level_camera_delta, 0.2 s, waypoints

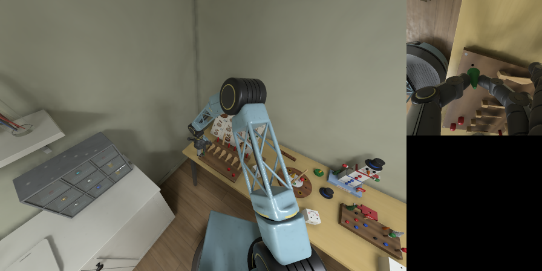R 0 876 627, 16 99 -1, 38 -5 92, 10, tips 0 -18 175, 30 100 174, 0 15 178, -30 98 175. Base. Camera 1759, 0 74 68, 100 0 0

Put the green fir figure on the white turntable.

R510473497500500500490t500508497i500496501m500485494r500497501 B500500500
